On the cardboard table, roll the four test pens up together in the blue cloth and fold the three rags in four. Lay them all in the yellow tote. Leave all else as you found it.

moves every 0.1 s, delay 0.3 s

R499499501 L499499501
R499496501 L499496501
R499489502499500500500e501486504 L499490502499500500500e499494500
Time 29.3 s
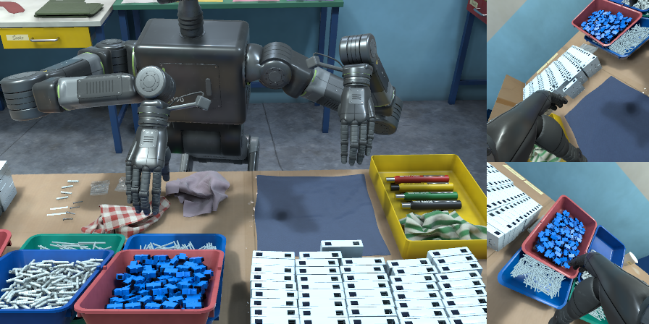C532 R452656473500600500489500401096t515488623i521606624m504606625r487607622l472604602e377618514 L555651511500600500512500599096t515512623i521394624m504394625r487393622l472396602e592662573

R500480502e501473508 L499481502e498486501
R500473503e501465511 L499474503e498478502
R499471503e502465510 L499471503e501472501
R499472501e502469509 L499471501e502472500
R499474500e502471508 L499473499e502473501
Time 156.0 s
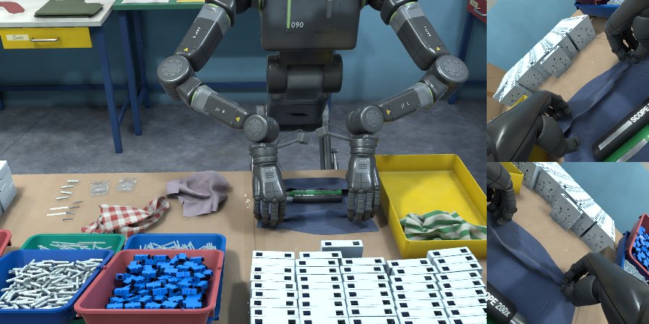C532 R515697503501600498515498401000t515542623i521554625m504554624r487549622l473552609e452637580 L564697508500600498513502599045t515483624i521424625m504424625r487423622l472421609e632638578

L500500501
L500501501
hold
L500501500
L500501500
L500501501t500498500i500502500m500502500r500502500l500502500
L500501501t500495500r500506500l500507500
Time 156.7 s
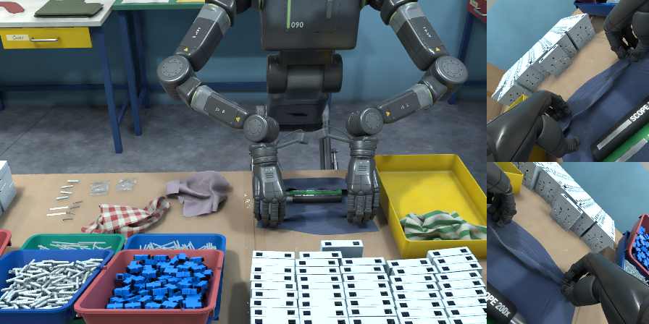C532 R515697503501600498515498401000t515542623i521554625m504554624r487549622l473552609e452637580 L564698508500600498513502599045t515483624i521424625m504424625r487423622l472421609e632639578

L500502501t501489498i500505499m500503499r500506500
Lt502483497i500508499m500504499r500505500l500505500
Ri499490496 L501501501t501486498i500506499m500504499r500503500l500503500
Lt501489498i500505499m500504499r500503500l500503500
Lt499507502i500498501m500501501r500499500l500499500
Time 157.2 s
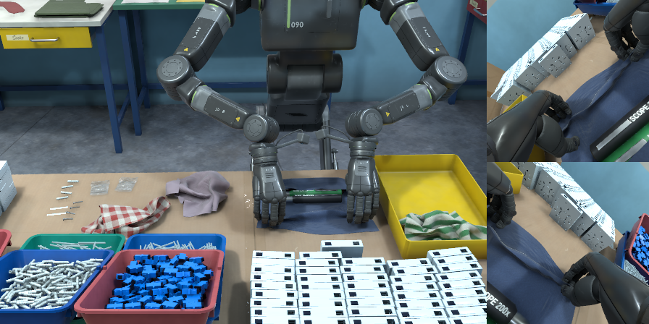C532 R515697503501600498515498401000t515542623i521554625m504554624r487549622l473552609e452637580 L564698508500600499513501599033t515476623i521429624m504427625r488429622l472427609e631639578

L500500502t499505502i500498501m500499501r500503500l500502500
Lt500499500i500501500m500501500l500503500
Lt500494499i500504500r500504500
Lm500502500
L500501501t501491498i499505499m500503500l500501500
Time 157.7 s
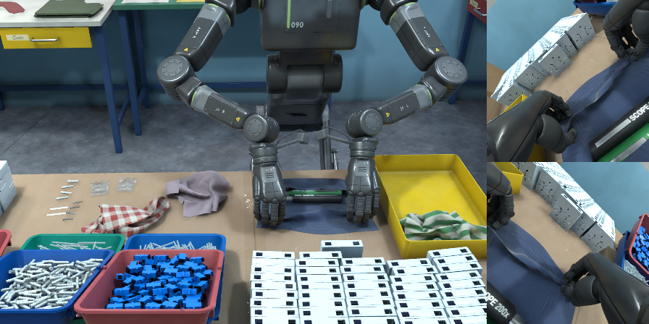C532 R515697503501600498515498401000t515542623i521554625m504554624r487549622l473552609e452637580 L564698508500600498513502599025t515470623i521431625m504429625r488432622l472430609e632639578

Lt501491498i499506499m500504500r500502500l500502500
Lt501492498i500506499m500504499r500502500l500503500
L501501502t500495498i500504499m500504499r500503500l500503500
Lt500496499i500504499m500504500r500503500l500503500
Lt500498500
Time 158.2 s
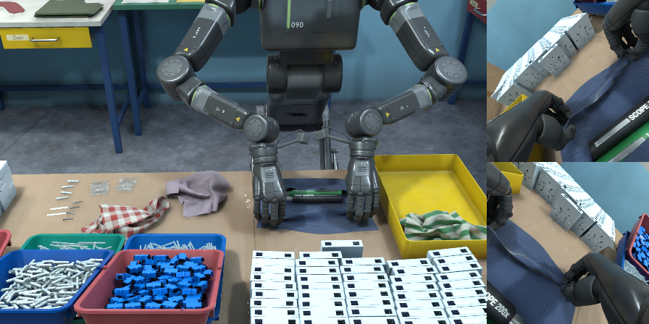C532 R515697503501600498515498401000t515542623i521554625m504554624r487549622l473552609e452637580 L564698508500600498513502599007t517458621i520439624m504434624r488436622l472434609e632639578

L500501502t500500501i500502500r500502500l500502500
Lt500498500i500502500m500501500r500502500l500502500
Lt500497499i500503500m500502500r500502500l500502500
Lt500496499i500504500r500502500l500502500
L500501502t500495498i500504499m500502500r500502500
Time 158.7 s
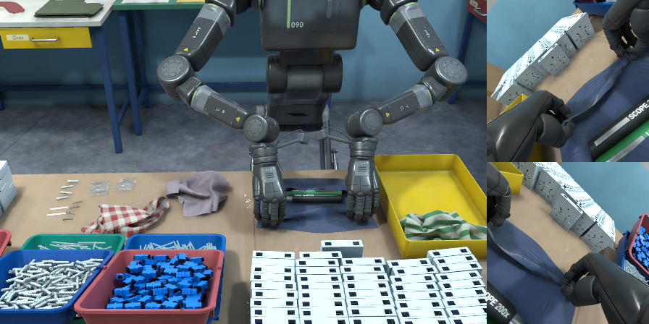C532 R515697503501600498515498401000t515542623i521554625m504554624r487549622l473552609e452637580 L564699509500600498513502599002t516456621i521442623m504438624r488440622l472438609e632639578

Lt500494498i500505499m500502500r500502500l501502500
L500501503m500502500r500502500
hold
Lt501494498i500506498m500502500r500501500l500502500
L501501502i500507498r500501500
Lt501493498
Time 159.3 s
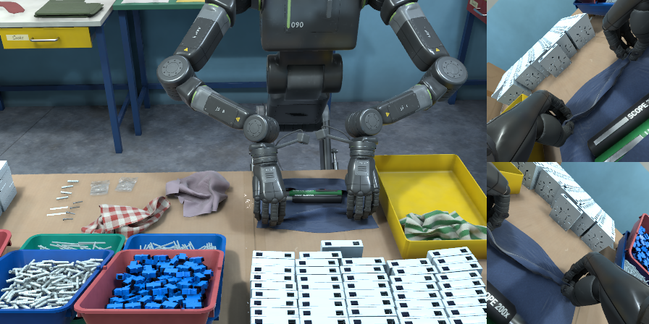C532 R515697503501600498515498401000t515542623i521554625m504554624r487549622l473552609e452637580 L564698509500600498513502599000t516455621i521442624m504441624r488443622l473441609e632639578

Lr500501500
Lm500502499r500501500l500501500
Lt500492497i499508497r500501500
L500501502r500501500
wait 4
R500496502 L501497502
R500492504499500500500 L501493503499499500500
R500487505498500500500 L501489503
